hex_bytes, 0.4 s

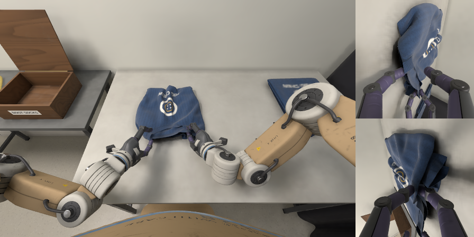R 45 505 321, -34 50 80, 0 85 -53, 0, tips 0 -7 147, 0 9 148. L -106 496 288, 34 50 80, 0 -85 53, 33, tips 0 25 146, 0 -24 146. Base. Head 0 53. Camera 566, 0 80 60, 100 0 0

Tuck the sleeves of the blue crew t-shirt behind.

82A6C47897D485081BFFF80080080080080080087981976E87D75B7D499A80087680180078B7FF800800800800800
